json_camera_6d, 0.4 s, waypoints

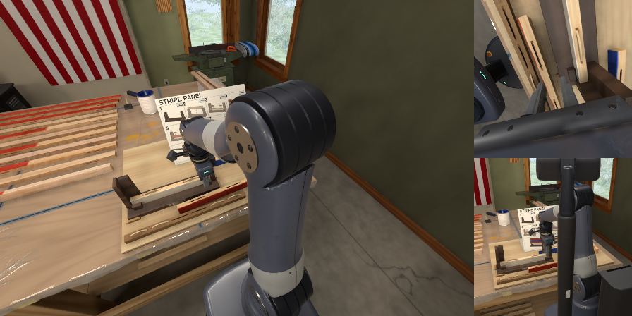R -117 82 650, 0 71 70, -43 -64 64, 28. Base. Camera 628, 0 -71 -70
{"arm": {"position": [-0.117, 0.082, 0.650], "rotation": [-0.905, 0.296, -0.306, -0.425, -0.636, 0.644], "gripper": 0.028}, "base": [0.000, 0.000, 0.000]}

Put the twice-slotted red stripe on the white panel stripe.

{"arm": {"position": [-0.076, 0.101, 0.662], "rotation": [-0.898, 0.306, -0.317, -0.440, -0.631, 0.638], "gripper": 0.028}, "base": [0.000, 0.000, 0.000]}
